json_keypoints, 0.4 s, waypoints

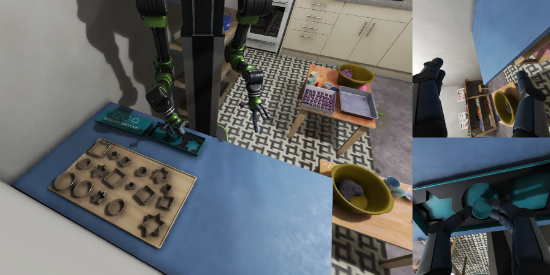R 403 -152 845, 0 1 -100, -51 -86 0, 27, tips 0 -23 145, 12 21 146, -12 21 146. L 422 274 941, 94 14 -32, -31 -5 -95, 126, tips 0 75 145, 12 -74 147, -12 -74 147. Base. Camera 1058 -22 1612, -64 3 -77, 3 100 1
{"right": {"points": [403.4, -153.1, 965.1, 415.1, -132.4, 845.2, 391.2, -172.4, 845.0], "thumb": [0.0, -22.7, 145.0], "index": [11.5, 21.0, 146.4], "middle": [-11.5, 21.0, 146.4]}, "left": {"points": [309.0, 257.1, 978.9, 398.7, 270.5, 871.6, 444.5, 277.3, 1010.2], "thumb": [0.0, 75.2, 145.4], "index": [11.5, -74.1, 146.5], "middle": [-11.5, -74.1, 146.5]}, "base": [0.0, 0.0, 0.000]}

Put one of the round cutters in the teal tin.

{"right": {"points": [403.3, -153.4, 945.1, 411.3, -139.1, 825.1, 395.1, -166.3, 825.0], "thumb": [0.0, -16.7, 143.3], "index": [11.5, 16.5, 145.2], "middle": [-11.5, 16.5, 145.2]}, "base": [0.0, 0.1, 0.000]}
